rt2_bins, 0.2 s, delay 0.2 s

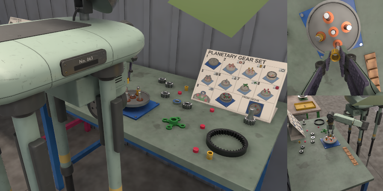R 533 168 146, 1 1 -100, -94 34 -1, 20. Base. Camera -328 -575 600, 72 54 -44, 60 -80 1

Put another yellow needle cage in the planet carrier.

0 128 128 126 128 128 128 232 128 128 128
